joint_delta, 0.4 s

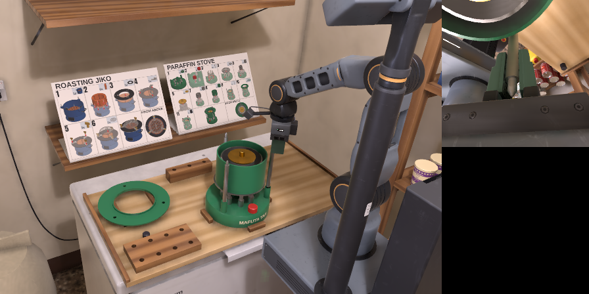R joints -6 -8 130 0 58 -43, 356 32 258, 0 0 -100, 76 -65 0, 12. Torso joints 567. Base. Camera -493 789 925, 72 -47 -52, -52 -85 5

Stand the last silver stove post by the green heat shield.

R501507507500485499488 B500500500
